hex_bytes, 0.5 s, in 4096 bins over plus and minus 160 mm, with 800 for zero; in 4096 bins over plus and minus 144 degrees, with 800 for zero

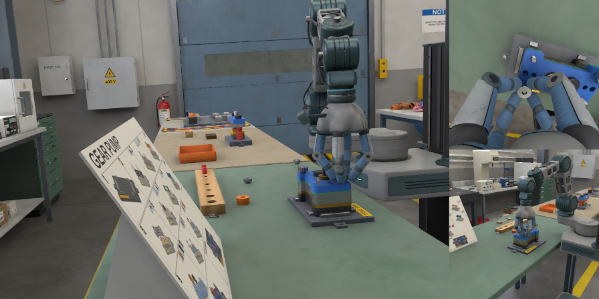R 250 225 969, 0 100 0, 42 0 91, 21, tips 0 -19 156, 20 0 157, 0 21 157, -20 0 157. Base. Camera 1177, -1 16 99, 100 6 0

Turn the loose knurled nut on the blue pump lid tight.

7FE7FE8018017FEB18F768008147FA7D88007FB8007D77F28248007F0800800800
